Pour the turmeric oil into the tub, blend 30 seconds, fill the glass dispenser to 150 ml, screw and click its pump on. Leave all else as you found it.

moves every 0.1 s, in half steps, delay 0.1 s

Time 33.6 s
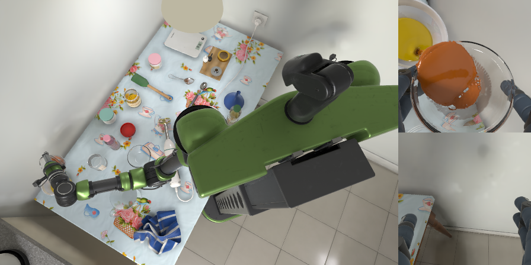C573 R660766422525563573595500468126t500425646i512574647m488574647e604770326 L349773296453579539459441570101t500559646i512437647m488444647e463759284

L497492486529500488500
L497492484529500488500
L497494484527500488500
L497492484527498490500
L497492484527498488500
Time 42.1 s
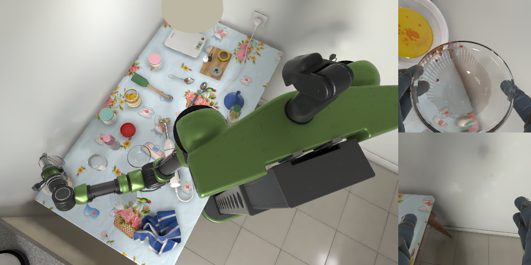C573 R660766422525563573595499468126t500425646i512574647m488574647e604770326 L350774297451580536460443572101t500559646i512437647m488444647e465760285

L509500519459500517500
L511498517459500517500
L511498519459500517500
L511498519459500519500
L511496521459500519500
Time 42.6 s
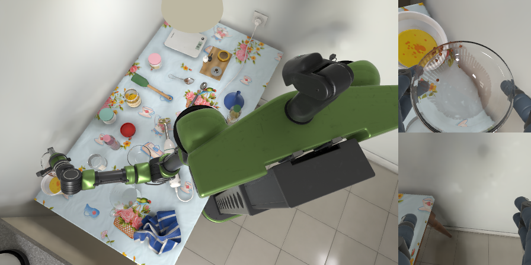C573 R660766422525563573595500468126t500425646i512574647m488574647e604770326 L351774300442580512466462586101t500559646i512437647m488444647e471763291

L513496521459500517500
L512496523459500517500
L514498523459498517500
L515498517461496517500
L522500503467490514500
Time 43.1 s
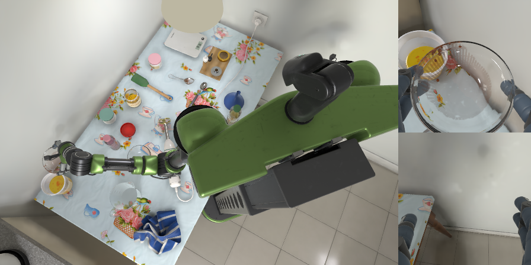C573 R660766422525563573595499468126t500425646i512574647m488574647e604770326 L353774305431571485468490594101t500559646i512437647m488444647e478766296

L529498484475484510500
L537500459484474505500
L542502441492464503500
L547506427496458502500
L549508421498456502500
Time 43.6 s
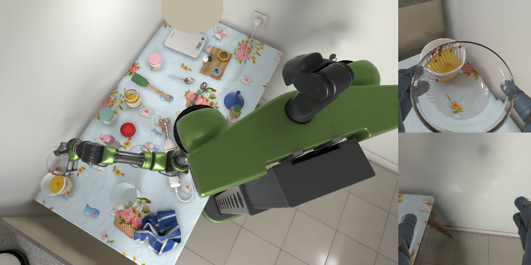C573 R660766422525563573595500468126t500425646i512574647m488574647e604770326 L360774297433565464453500588101t500559646i512437647m488444647e487768297

L551510418500454500500
L549512419500454500500
L549514419500454500500
L547514419500454500500
L549518419500456500500
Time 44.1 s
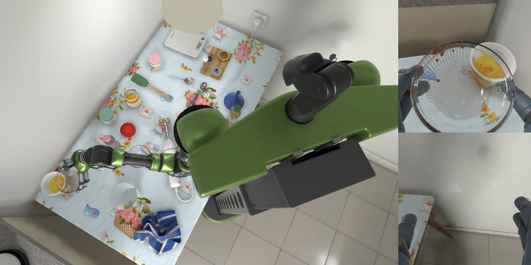C573 R660766422525563573595500468126t500425646i512574647m488574647e604770326 L372778277451565441423500564101t500559646i512437647m488444647e495770296

L547522423500456500500
L542534431498462500500
L532548444498468500500
L522566462498480500500
L515578479500488500500
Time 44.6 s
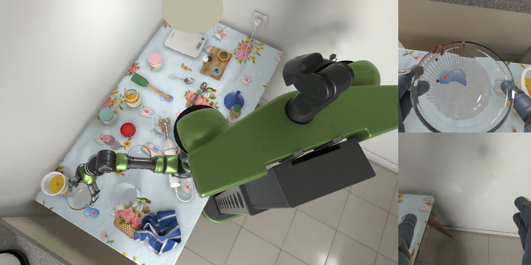C573 R660766422525563573595500468126t500425646i512574647m488574647e604770326 L381787262469564430409500540101t500559646i512437647m488444647e498770296

L507584491
L504582496
L502568498
L502554500500500500500
L502536500
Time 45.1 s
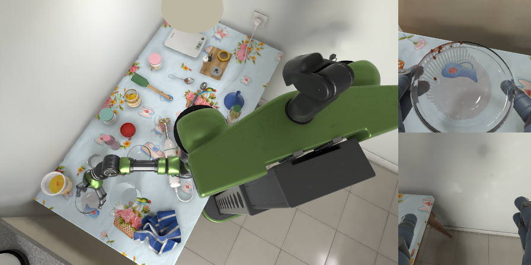C573 R660766422525563573595500468126t500425646i512574647m488574647e604770326 L382803261471564429408500538101t500559646i512438647m488444647e500770296

L502524500
L502514500
L502508500
hold
Li500518502
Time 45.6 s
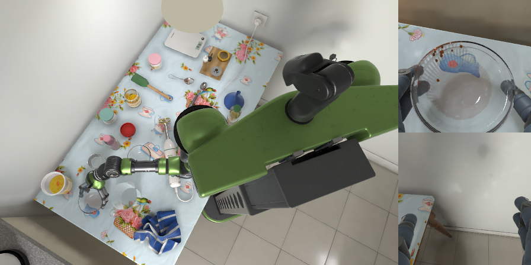C573 R660766422525563573595500468126t500425646i512574647m488574647e604770326 L382808261471564429408500538101t500559646i512438647m488445647e501770296

hold
L500502498
hold
hold
Lt500486502i500514502m500515501
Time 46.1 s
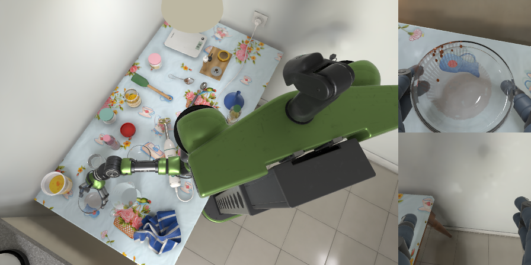C573 R660766422525563573595500468126t500425646i512574647m488574647e604770326 L382808261471564429408500538101t500559646i512438647m488445647e500770296

Lt500495501i500505501m500505501
Lt500501500i500499500m500499500
Lt500502500i500498500m500498500
Lt500502500i500497500m500497500
Lt500503500i500496500m500496500
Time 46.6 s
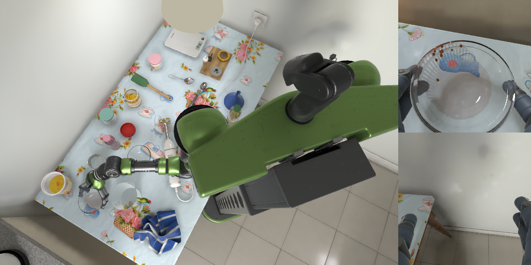C573 R660766422525563573595500468126t500425646i512574647m488574647e604770326 L382808261471564429408500538106t500562645i512435647m488442647e500770296

Lt500512500i500492500m500485500
Lt500512500
Li500496500m500490500
hold
Lm500499500
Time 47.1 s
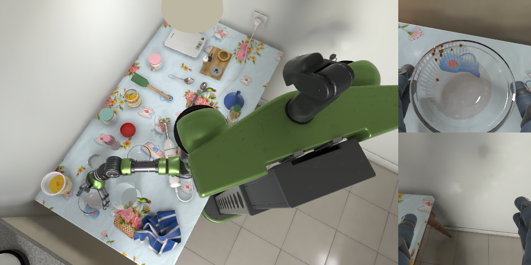C573 R660766422525563573595500468126t500425646i512574647m488574647e604770326 L382808261471564429408500538126t500575645i512426646m488426647e500770296

L502498500
hold
hold
L502498502
L505494508
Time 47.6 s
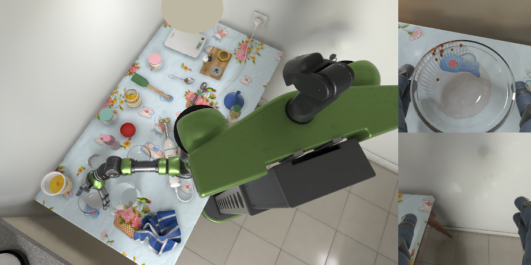C573 R660766422525563573595500468126t500425646i512574647m488574647e604770326 L382808262471564429408500538126t500575645i512426647m488426647e501770296

L507488516
L512476527
L517462539
L521442551
L518426557
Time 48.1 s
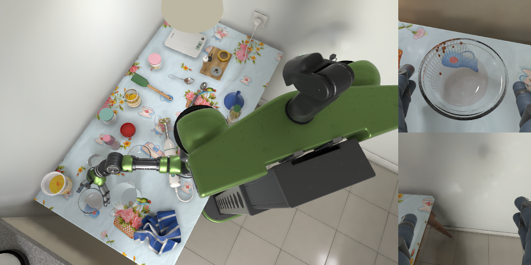C573 R660766422525563573595500468126t500425646i512574647m488574647e604770326 L384802268471564429408500538126t500575645i512426647m488426647e503770296

L502416562502504500500
L480418561502506502500
L452430563504512502500
L428448567504514502500
L410468568504518502500
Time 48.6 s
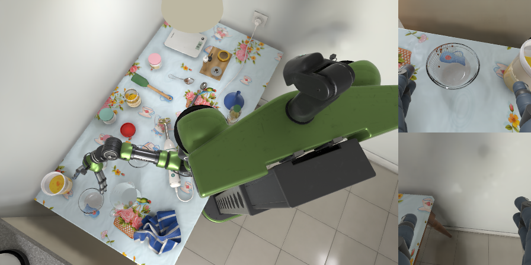C573 R660766422525563573595500468126t500425646i512574647m488574647e604770326 L378785283466565432410498544126t500575645i512426647m488426647e496770298

L404486568504518504500
L408500562506518504500
L420508555506516504500
L441510542504514502500
L462508529504510502500
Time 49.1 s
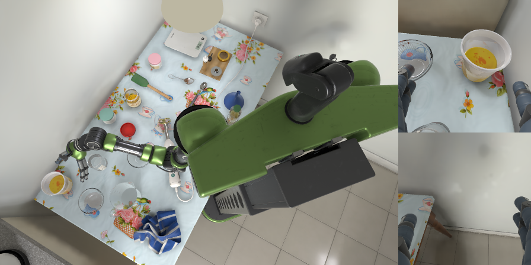C573 R660766422525563573595500468126t500425646i512574647m488574647e604770326 L359785297457567439416495554126t500575645i512426647m488426647e480766302

L481504513
hold
hold
hold
hold
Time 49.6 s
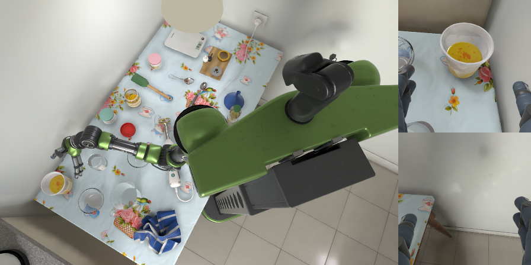C573 R660766422525563573595500468126t500425646i512574647m488574647e604770326 L356786299455567441418494556126t500575645i512426647m488426647e478766302

hold
L502500498
hold
hold
L500498498
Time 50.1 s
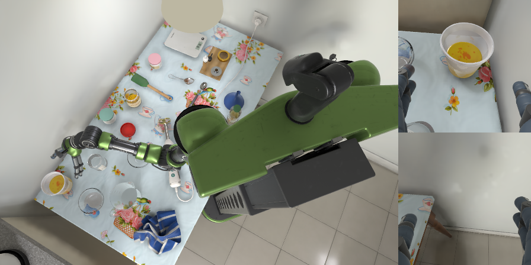C573 R660766422525563573595500468126t500425646i512574647m488574647e604770326 L356786298455567441418494556126t500575645i512426647m488426647e478766302

hold
hold
L497506492t500494500i500505500m500508500
L493518486m500510500
L484536477t500495500i500505500m500504500
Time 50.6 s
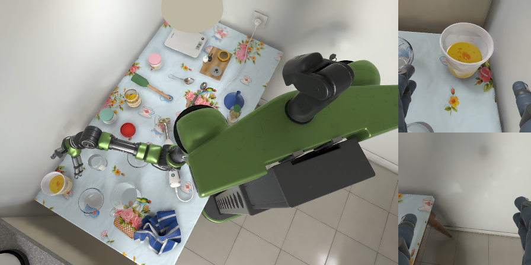C573 R660766422525563573595500468126t500425646i512574647m488574647e604770326 L355787298455567441418494556124t500572646i512429647m488431647e478766302

L478554467t500495500i500504500m500503500
L469566458t500499500i500501500m500500499
L465570450t500494502i500504501m500505501
L462562448t500498500i500502500m500501500
L462550448t500493501i500505501m500504501
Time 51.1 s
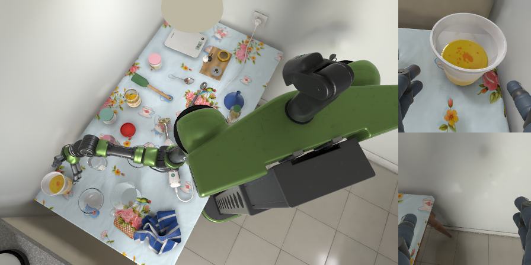C573 R660766422525563573595500468126t500425646i512574647m488574647e604770326 L349800290455567441418494556112t500565646i512435647m488437647e473764300

L467536454t500486502i500510502m500510502
L473522460t500499500i500501500m500502500
L482514471t500506499i500497499m500496499
L489506481t500509498i500495498
L495502490
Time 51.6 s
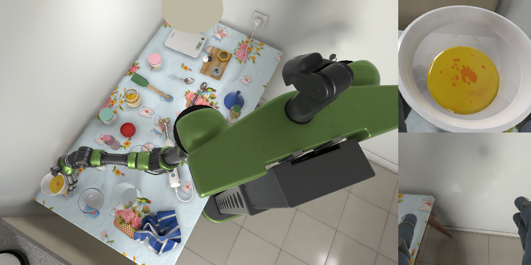C573 R660766422525563573595500468126t500425646i512574647m488574647e604770326 L342807281455567441418494556106t500562647i512438648m488439648e467762298

hold
L500498498
hold
hold
hold
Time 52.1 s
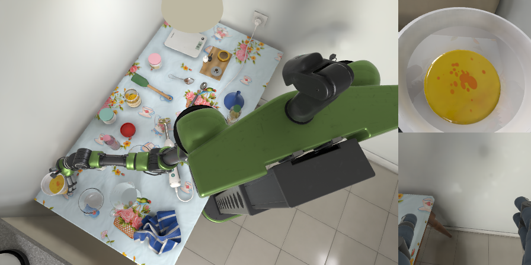C573 R660766422525563573595500468126t500425646i512574647m488574647e604770326 L342807280455567441418494556112t500565646i512436646m488437647e467762298

hold
Lt500496500i500505500m500503500
Lm500504500
Lt500496500i500505500
Lt500496500i500505500m500504500
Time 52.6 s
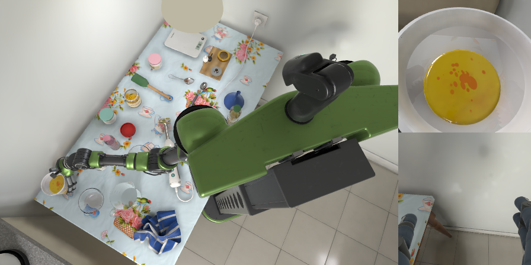C573 R660766422525563573595500468126t500425646i512574647m488574647e604770326 L342807280455567441418494556104t500562646i512440646m488439647e467762298

Lt500496500i500506500m500504500
Lt500496500i500506500m500504500
Lt500496500i500506500m500504500
Lt500496500i500506500m500504500
Lt500496500i500500501m500504500
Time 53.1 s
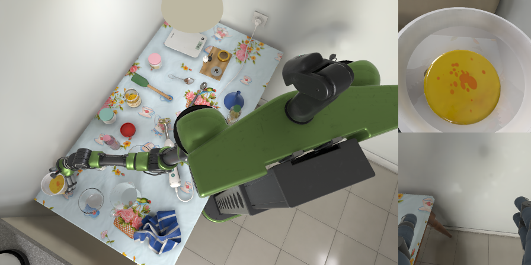C573 R660766422525563573595500468126t500425646i512574647m488574647e604770326 L342807280455567441418494556091t500555646i512448646m488446647e467762298

Lt500496500m500504500
Lt500496500i500499500m500504500
Lt500496500i500499500m500504500
Lt500499500m500501500
Lt500492500i500505500m500506500
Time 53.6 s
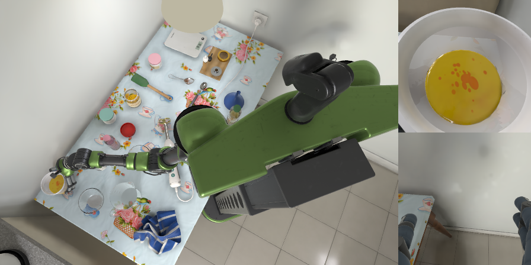C573 R660766422525563573595500468126t500425646i512574647m488574647e604770326 L342807280455567441418494556087t500552646i512447647m488449647e467762298

Lt500484499i500512500m500512500
Lt500479499i500516500m500517500
Lt500478498i500517499m500519499
L502494500t500478498i500517499m500519499
L502490500i500517499m500519499
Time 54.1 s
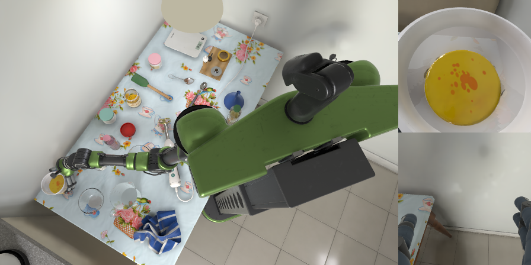C573 R660766422525563573595500468126t500425646i512574647m488574647e604770326 L342807280455567441418494556080t500548645i512450647m488450647e467762298

L502478500t500478498i500517499m500519499
L502464498
L502446498
L504430500
L510414503
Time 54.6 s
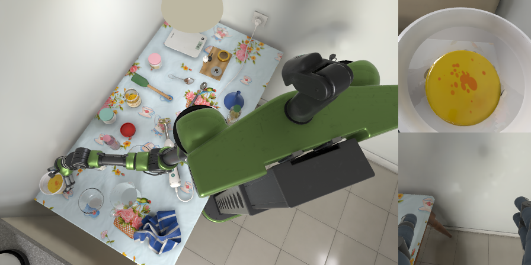C573 R660766422525563573595499468126t500425646i512574647m488574647e604770326 L342801280455567441418494556080t500548645i512450647m488450647e467762298

L519406509500502500500
L531408518500506500500
L542412527500508500500
L557424538500512500500
L569434550498514500500
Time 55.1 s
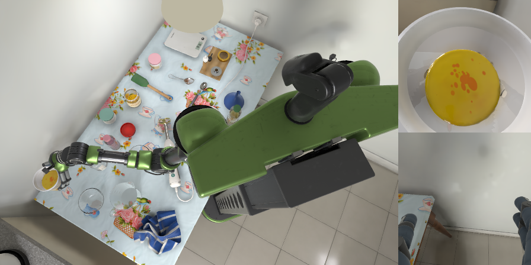C573 R660766422525563573595499468126t500425646i512574647m488574647e604770326 L347782284453567443420494559080t500548645i512450647m488450647e473764299

L578446561500516500500
L585454567500518500500
L587460572500518500500
L587462576500520500500
L587462576500520500500
